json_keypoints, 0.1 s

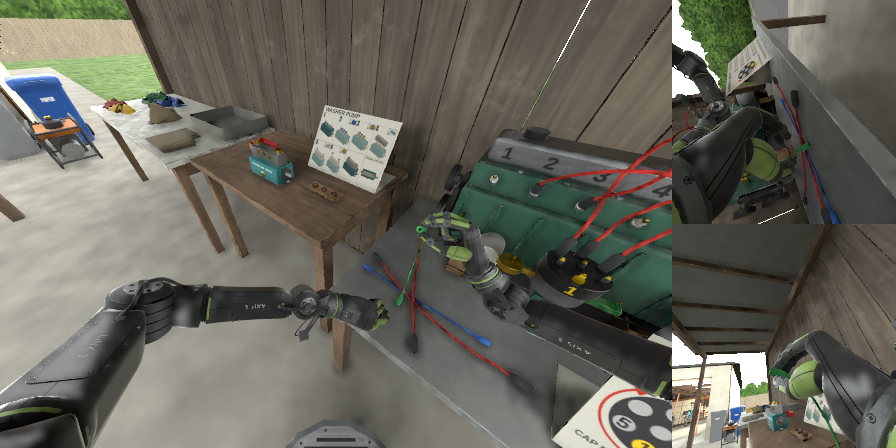R 461 -196 345, 40 92 3, 45 -23 86, 8, tips 15 35 124, 24 58 126, 6 59 125, -10 43 56, -22 42 51. L 426 -106 78, 63 -54 -55, 65 76 0, 29, tips 15 -25 124, 23 -69 125, 6 -69 125, -10 -40 66, -21 -39 59. Base. Head 0 41. Camera 106 -1 674, 75 0 -66, 0 -100 0
{"right": {"points": [413.1, -306.2, 341.3, 454.1, -192.8, 332.9, 467.0, -199.2, 357.4], "thumb": [15.0, 35.1, 124.3], "index": [23.7, 58.0, 125.5], "middle": [6.2, 59.0, 125.2], "ring": [-10.2, 42.7, 55.7], "little": [-21.9, 41.6, 50.6]}, "left": {"points": [350.1, -41.0, 143.9, 442.0, -87.4, 77.5, 409.9, -124.9, 77.6], "thumb": [15.0, -24.7, 124.1], "index": [23.5, -69.1, 125.2], "middle": [5.9, -69.2, 125.1], "ring": [-9.6, -40.0, 66.4], "little": [-20.9, -39.0, 59.4]}, "base": [0.0, 0.0, 0.000], "head": [0.000, 0.720]}

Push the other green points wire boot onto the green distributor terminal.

{"right": {"points": [413.7, -306.9, 340.9, 456.6, -194.5, 336.1, 465.6, -199.0, 353.4], "thumb": [17.0, 53.0, 118.2], "index": [22.0, 49.0, 122.4], "middle": [5.8, 50.8, 121.3], "ring": [-10.3, 43.0, 55.3], "little": [-21.5, 41.6, 50.6]}, "left": {"points": [377.9, -83.5, 149.8, 461.0, -123.4, 69.2, 428.5, -160.8, 69.3], "thumb": [15.1, -24.1, 124.1], "index": [23.6, -69.3, 125.2], "middle": [5.9, -69.3, 125.1], "ring": [-9.7, -40.0, 66.5], "little": [-21.5, -38.9, 59.0]}, "base": [0.0, -0.1, 0.000]}
